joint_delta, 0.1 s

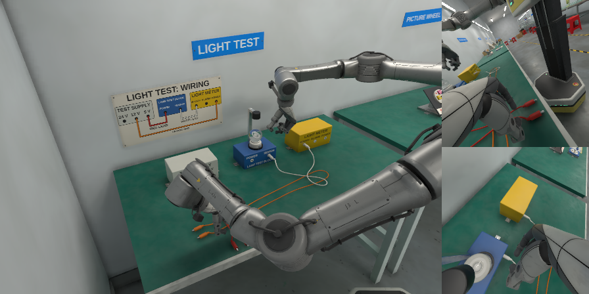R joints 81 26 -73 60 -103 89 -15, 714 -7 169, 33 43 -84, -29 -80 -52, 8, tips 17 34 122, 19 68 124, 7 47 80, -11 43 71. L joints 31 53 -21 74 101 -103 -88, 541 436 44, -16 -6 -99, 24 96 -10, 9, tips 17 -33 123, 18 -68 124, 6 -47 80, -11 -43 71. Torso joints 768. Base. Camera 45 898 777, 64 -57 -52, -68 -73 -4

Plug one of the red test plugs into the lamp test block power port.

R500500500501500500501500t500500500i500500500m500500500r500500500 L484504503514501506499499t500500500i500500500m500500501r500500500 B500500500
